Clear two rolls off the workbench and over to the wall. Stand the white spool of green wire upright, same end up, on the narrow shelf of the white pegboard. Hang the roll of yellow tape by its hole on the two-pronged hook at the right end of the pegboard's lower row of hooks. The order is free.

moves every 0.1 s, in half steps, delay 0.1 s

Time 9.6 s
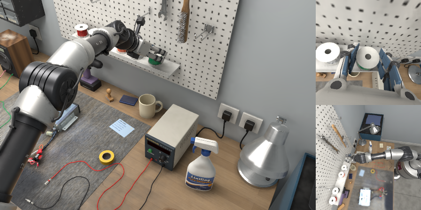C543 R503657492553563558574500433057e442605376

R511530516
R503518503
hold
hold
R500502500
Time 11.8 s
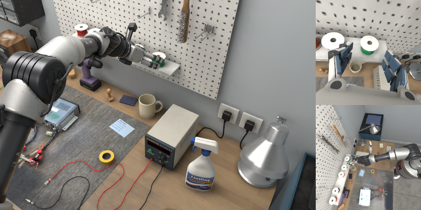C543 R494657482553561559574500433086e438595372

R430534412492502507500
R434554417490502509500
R440566422488502510500
R443574425486502510500
R445580426486502510500
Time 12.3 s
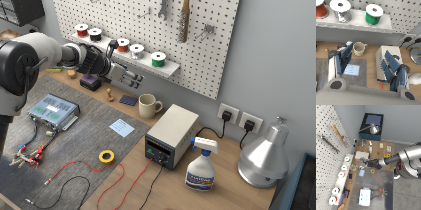C543 R478667462549568554574500432086e430580361

R448582428489502512500
R448586430489502512500
R449588434488502510500
R450590437488502510500
R453592441488502510500
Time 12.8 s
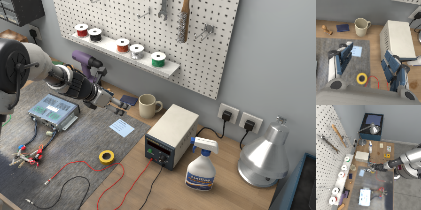C543 R465687446544577547573500431086e427578360

R456594442488502510500
R458598443488502510500
R458602448491500511500
R463598452491500511500
R467592458490502509500
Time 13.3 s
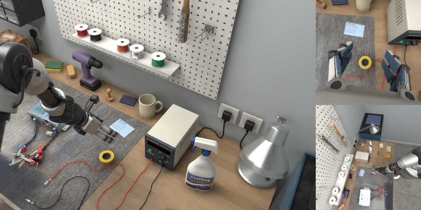C543 R454710432538584539572500431086e425584366

R473576466492502507500
R478560475495500506500
R489536484497500503500
R496516493
hold
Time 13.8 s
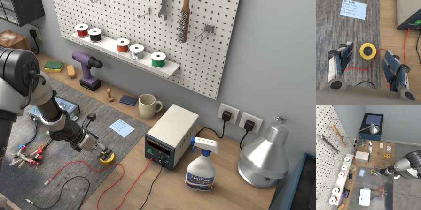C543 R449725426534587535571500430086e424593373

hold
hold
R508518506500500500508
R516538512
R522554517
R523556520
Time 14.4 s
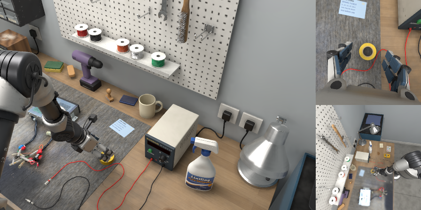C543 R451729427534587534571500430092e425596375

R520552517
R517542514
R509524510
hold
hold
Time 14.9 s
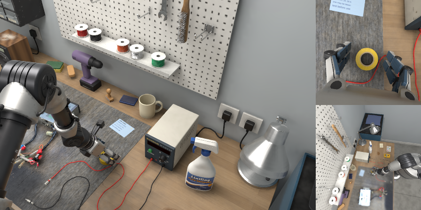C543 R455740430534588534571499430094e428607381

hold
R500500500500500500460
R500500500500500500460
R500500500500500500460
R500500500500500500460
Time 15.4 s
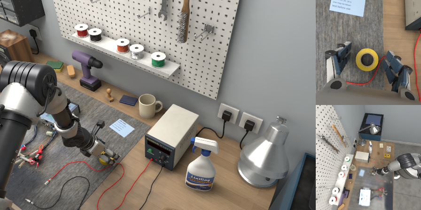C543 R455740431534587534571500430090e428607381

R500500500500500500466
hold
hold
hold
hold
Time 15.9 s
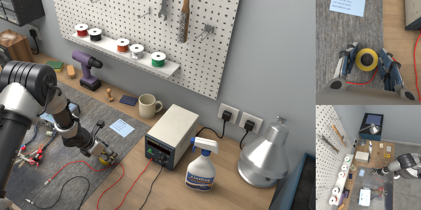C543 R455740431534587534571500430060e428607381

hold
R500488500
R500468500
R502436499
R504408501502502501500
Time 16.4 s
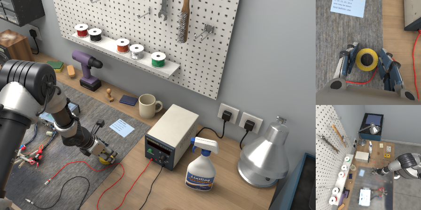C543 R455738431534587534571500430059e428605380

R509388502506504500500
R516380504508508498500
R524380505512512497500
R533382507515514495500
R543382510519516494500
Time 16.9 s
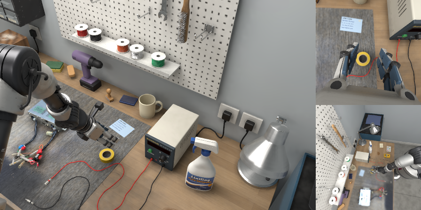C543 R458712431537585537568503427055e427586367

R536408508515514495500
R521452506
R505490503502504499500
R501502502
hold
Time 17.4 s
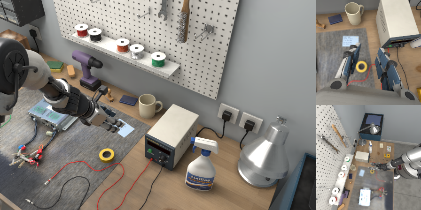C543 R464694433542580542562509422048e427576358

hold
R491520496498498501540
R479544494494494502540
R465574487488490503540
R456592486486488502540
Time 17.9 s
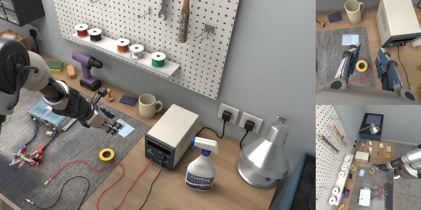C543 R462698432541581542562508422053e427578360

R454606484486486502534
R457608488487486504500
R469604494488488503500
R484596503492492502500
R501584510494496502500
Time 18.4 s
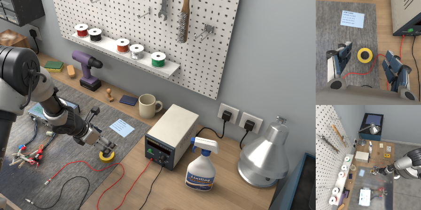C543 R453722429535586536570501429094e425592372

R511570518
R516556518
R513544515
R507524508
R503510503
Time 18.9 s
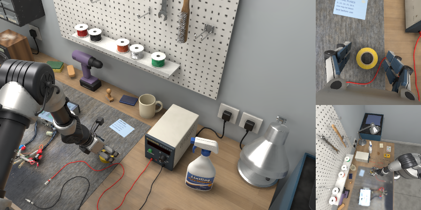C543 R454739433534587534571500430094e428606380

hold
hold
hold
R500500500500500500460
R500498500500500500460
R500498500500500500460
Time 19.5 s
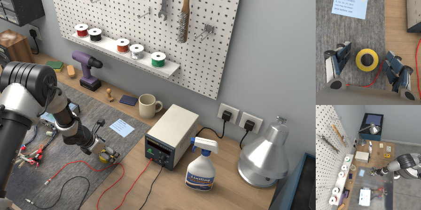C543 R455740433534587535571500430094e428608381

R500500500500500500460
R500502500500500500464
hold
R500500500
hold
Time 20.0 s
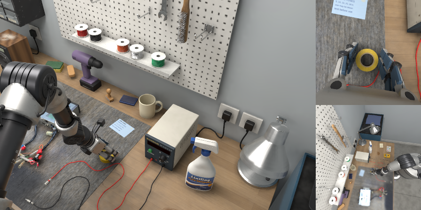C543 R455740433534587535571500430060e428608381

hold
hold
R500488500
R500466500
R502436499
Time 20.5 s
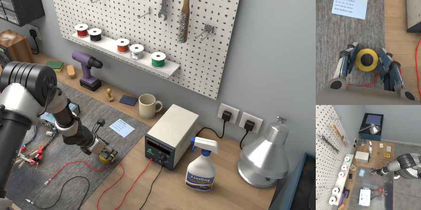C543 R455740433534587535571500430059e428607381

R504408501502502499500
R509390502506504498500
R516380504508506498500
R524378503512510497500
R533380507515514495500
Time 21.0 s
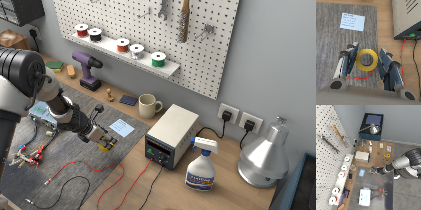C543 R456718433536586537570502429059e427590371

R540382509519518494500
R546386509521520494500
R550388513522520496500
R554388513521520494500
R558388514521518494500
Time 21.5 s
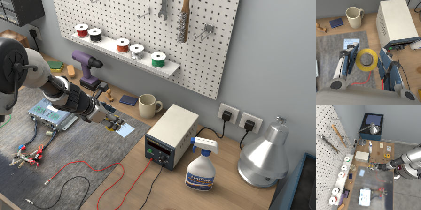C543 R466689435544578544559511420059e427575357

R561390516521518494500
R563392515521518494500
R563394517521518494500
R566394518521518494500
R568396518521518494500
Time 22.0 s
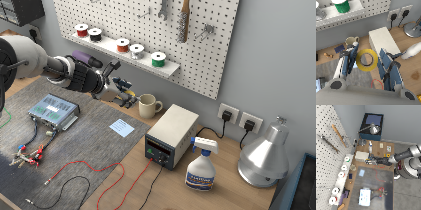C543 R481663439555568549548524415059e428568346

R570396517521518494500
R572398517521518494500
R572398518519518494500
R575400520519518494500
R573404520519516494500
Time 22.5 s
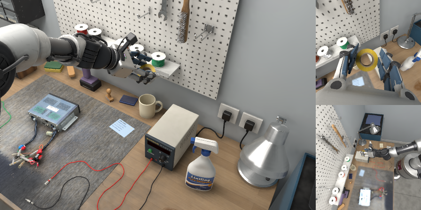C543 R498638443565557551536536414059e430566341

R570410519519516494500
R559422516515514495500
R545442512512510497500
R527466507508506498500
R511484503
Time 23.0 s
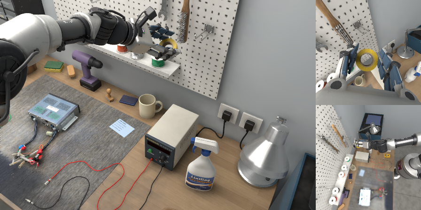C543 R513618447573548549526547416059e434567343

hold
hold
hold
R520492503506504500500
R539484505513510502500
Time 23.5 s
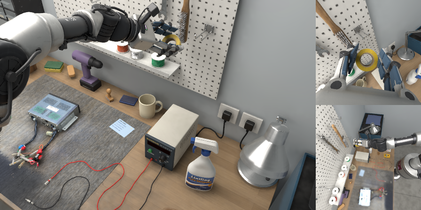C543 R515616448574546549526548416059e434568343

R563474509520516505500
R572472512523518506500
R574478518523518506500
R567492522521516506500
R550508527514512504500
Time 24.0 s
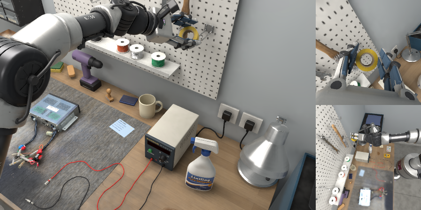C543 R530611450578542546512562423059e440573348

R531518528507506502500
R519526528502504501500
R516526525502502501500
R513526523506502500500
R512524519512504499500
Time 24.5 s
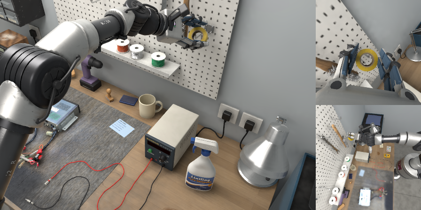C543 R537616457579542544507566426059e446581356

R508518512522506496500
R504512507529506493500
R502512501534506494500
R500510500534506494500
R501510502534508494500
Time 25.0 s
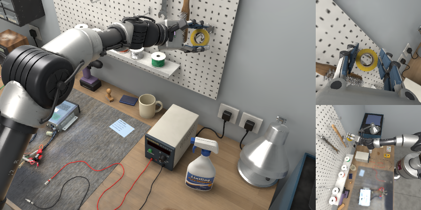C543 R539620459583529548506580441059e447584358

R501510504533508492500
R504510507531506493500
R505512509529504493500
R507508510530502495500
R505510511528502496500
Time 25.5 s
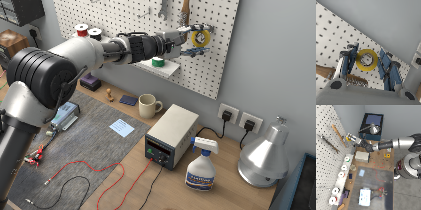C543 R540622461586511549509593463059e447586361

R507512508524502497500
R504514507518502497500
R503510503
hold
hold
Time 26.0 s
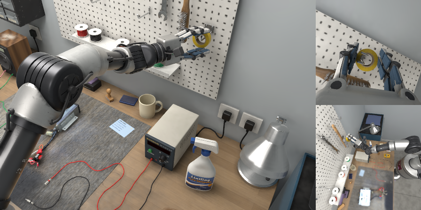C543 R541625462587502549511597478059e449591364

hold
R500500500500500500523
hold
hold
hold
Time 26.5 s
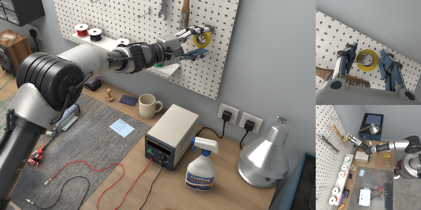C543 R541625462587502549511597478069e449591364

hold
hold
R495500491
R487498477
R472492456
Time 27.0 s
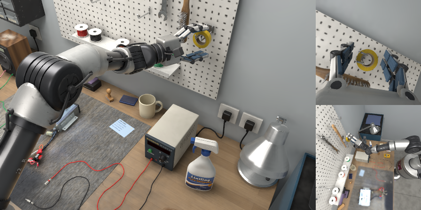C543 R540625461587502549511597478082e449591364

R461488437
R451486425
R452488422
R459490433
R469492451
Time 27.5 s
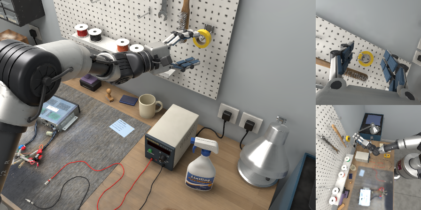C543 R530622446587502549511597478082e443578354

R481494472
R490498488
hold
R500502500
hold
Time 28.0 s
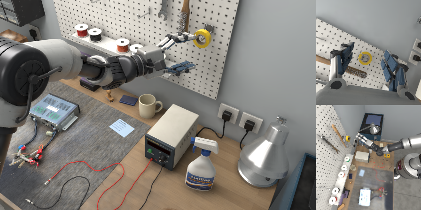C543 R527621440587502549511597478082e440573349

hold
hold
hold
hold
hold
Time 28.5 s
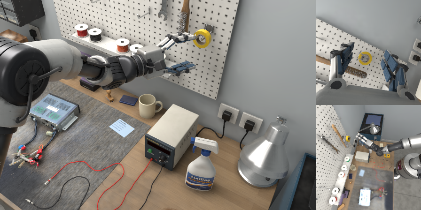C543 R527621440587502549511597478082e440573349

hold
hold
hold
hold
hold
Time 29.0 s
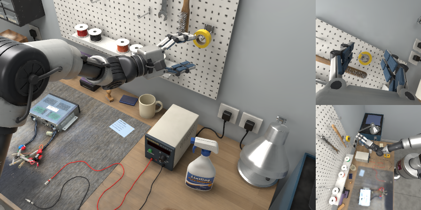C543 R527621440587502549511597478082e440573349

done
